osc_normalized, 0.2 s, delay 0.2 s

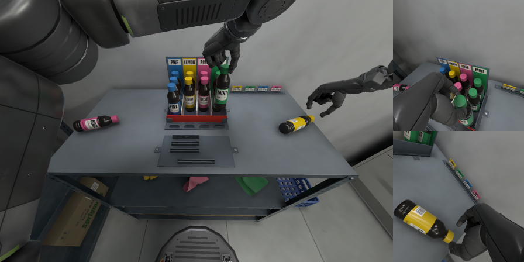R 552 -448 969, -3 -1 -100, 91 41 -4, 22, tips 15 21 124, 15 72 125, 6 43 74, -10 41 66, -21 39 59. L 561 -78 1121, 30 -27 -92, -67 -74 0, 12, tips 15 -29 124, 15 -66 125, 7 -45 63, -10 -43 56, -22 -42 51. Base. Head 2 40. Camera 143 -1 1290, 67 2 -74, 3 -100 -1

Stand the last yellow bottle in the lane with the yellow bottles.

[-0.002, -0.004, -0.100, 0.000, 0.000, 0.000, 0.52, 0.000, 0.000, 0.000, 0.000, 0.000, 0.000, 0.000, 0.000, 0.000, 0.000, 0.000, 0.000, 0.000, 0.000, 0.000, 0.011, -0.001, -0.012, -0.008, -0.031, 0.054, 1.00, 0.000, 0.000, 0.000, 0.000, 0.000, 0.000, 0.000, 0.000, 0.000, 0.000, 0.000, 0.000, 0.000, 0.000, 0.000, 0.000, 0.000, 0.000, 0.000, 0.000]
